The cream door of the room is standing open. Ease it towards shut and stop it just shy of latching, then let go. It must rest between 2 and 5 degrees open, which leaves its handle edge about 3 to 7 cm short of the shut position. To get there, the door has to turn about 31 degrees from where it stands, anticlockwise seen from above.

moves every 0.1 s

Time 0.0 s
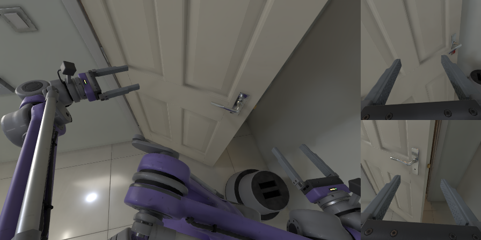C559 R582609291486531594599504513080e492573258 L461589345582520553552510415080e460552224

R500500500500500500497
R503510503499499499500
R509525508499497496494
R515536514498495494500
R517542520497494492496
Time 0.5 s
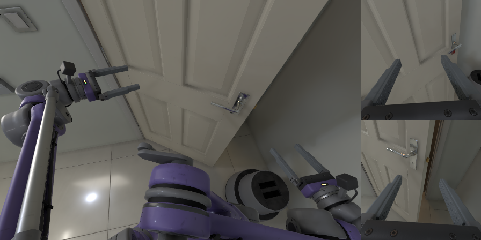C559 R586621296483534593598499518070e500566252 L461589345582520553552510415080e460552224

R516544526496495490500
R513544530495496489496
R509544533493496489500
R506543535491496489496
R503541535489497488500
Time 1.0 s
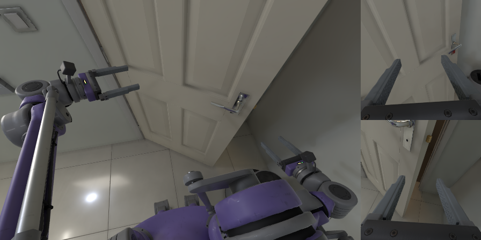C559 R591644313483547587594483528062e526554244 L461589345582520553552510415080e460552224

R499540534487497487496
R495536530486498486500
R493530526486499486496
R491521522486499486500
R490513518487500485496
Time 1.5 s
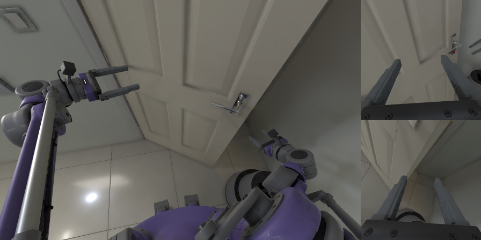C559 R588660328495570571587468538050e532553240 L461589345582520553552510415080e460552224

R489504513489500483500
R487495510491500483496
R486485507493500482500
R484477504496499481500
R481470501500497481500
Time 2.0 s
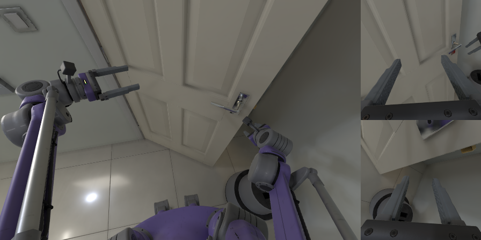C559 R580653332519576562572447544046e527556218 L461589345582520553552510415080e460552224

R479464498502496482500
R475460497504494483500
R472460497506492484500
R468464499507489486500
R465468501506486489500
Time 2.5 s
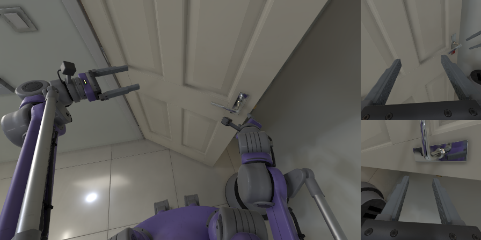C559 R565633331529563572547425547046e536569187 L461589345582520553552510415080e460552224

R462475506505484491500
R459483510503482493500
R461490512502484495500
R468496512501487497500
R479499508500491499500
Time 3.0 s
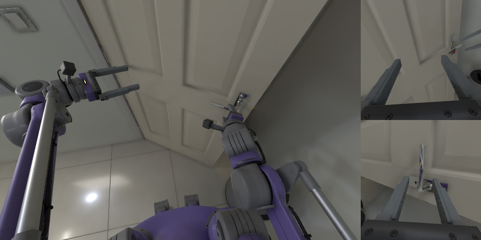C559 R546626336514558580525419553046e552571184 L461589345582520553552510415080e460552224

R491500503
R498500500500499500500
hold
R500500500
R501504506
R503510515
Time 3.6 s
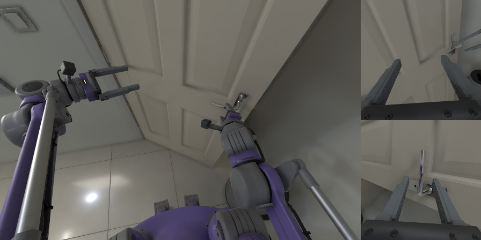C559 R545627337513558581524419554046e552570186 L461589345582520553552510415080e460552224

R504516524
R504520529500500500484
R504519527
R504515521
R502509512
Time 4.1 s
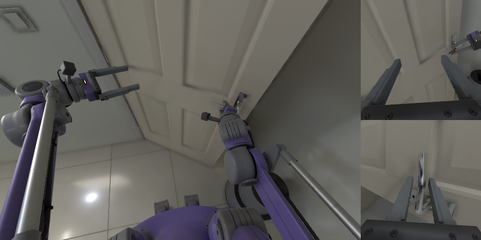C559 R547636350513558581524419554030e546558206 L461590345582520553552510415080e460552224

R501504505
hold
R500500500500500500470
hold
hold
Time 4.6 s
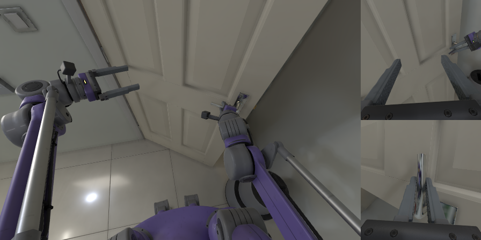C559 R548637351513558581524419554016e546557208 L461589345582520553552510415080e460552224

hold
hold
hold
R503500505500499500500
R506500512500497500500
R511500523500496500500
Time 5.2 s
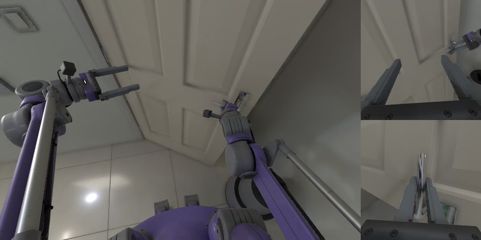C559 R549637355510558581522419555016e544556211 L461589345582520553552510415080e460552225

R515500532500495500500
R517500538500494500500
R516501540500494500500
R515501540500494500500
R513501539500493500500
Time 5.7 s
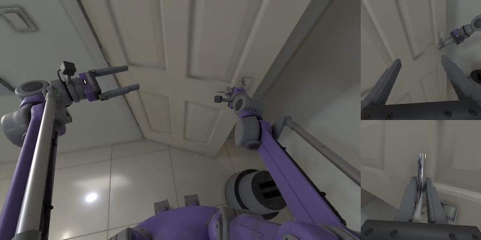C559 R557637375500558581515420557016e540552233 L461589345582520553552510415080e460552224

R512500540500493500500
R511500541500493499500
R510501542501493499500
R509501542501493500500
R508500542500494500500
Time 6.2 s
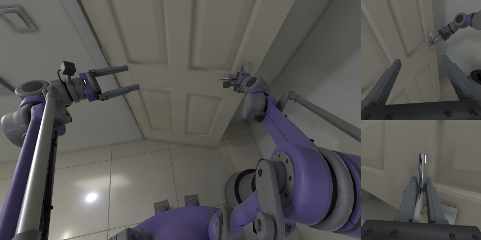C559 R563637396488558581507419559016e545554257 L461589345582520553552510415080e460552224

R507500542500494500500
R505501542500493500500
R504501542500493500500
R503501542500493500500
R502501541501494500500
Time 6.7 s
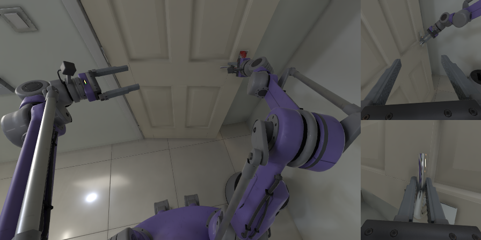C559 R565637419477558578498420560016e551561277 L461589345582520553552510415080e460552224

R500501539501494501500
R499500537500494501500
R499501532500495500500
R498501527500496500500
R498501519
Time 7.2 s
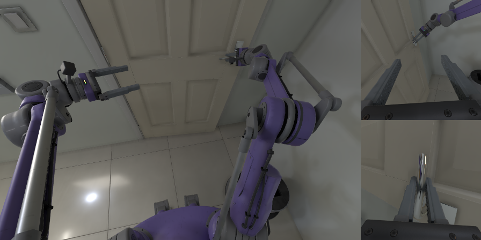C559 R565637436469558575492420559016e556572292 L461589345582520553552510415080e460552224

R499500512500499501500
R499500505
hold
hold
R499501499500500500530
hold
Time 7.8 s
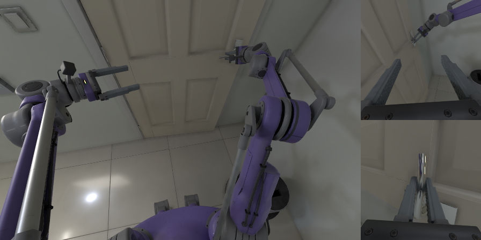C559 R565637438468558575492420559016e556574295 L461589345582520553552510415080e460552224

hold
hold
R500499500
hold
R501499498
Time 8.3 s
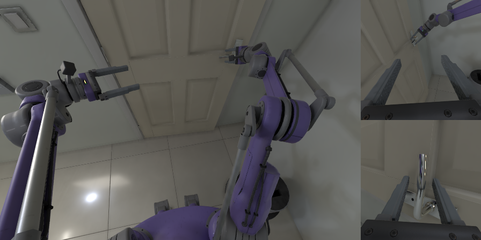C559 R565637438468558575492420559046e556574295 L461589345582520553552510415080e460552224

R504493490
R508485481
R512478472
R514474466
R515473464
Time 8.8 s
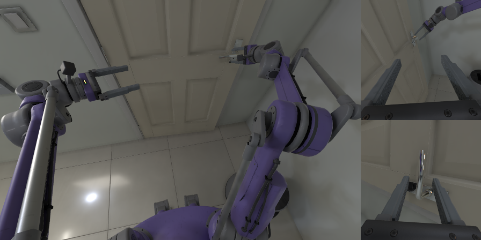C559 R570627425469558575492420559046e556567285 L461589345582520553552510415080e460552224

R514474466
R511478471
R509484478
R504491489
R502497497
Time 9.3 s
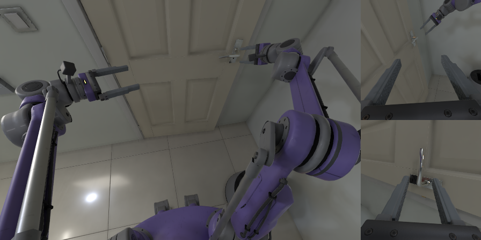C559 R575618414468558575492420559046e554560274 L461589345582520553552510415080e460552224

hold
hold
hold
hold
hold
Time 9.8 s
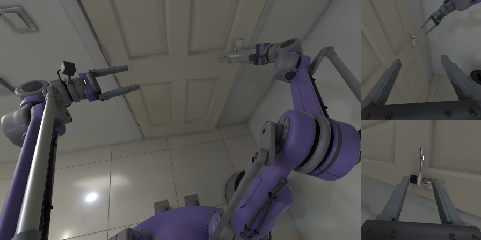C559 R575618414468558575492420559046e554560274 L461589345582520553552510415080e460552224

hold
hold
hold
hold
hold
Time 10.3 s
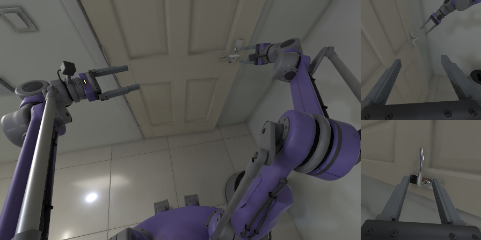C559 R575618414468558575492420559046e554560274 L461589345582520553552510415080e460552224

done
